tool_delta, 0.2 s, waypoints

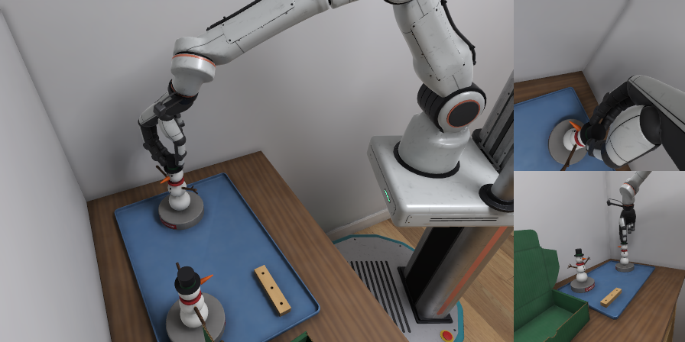R -210 598 706, 14 99 -10, -86 17 48, 23, tips 21 44 177, 34 89 178, 8 89 178, -15 61 80, -31 59 72. Base. Camera 814, 1 67 74, 100 -1 0

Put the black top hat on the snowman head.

R500500500500506543485t502512497i499494499m500493498r500500500l501499500 B499500500
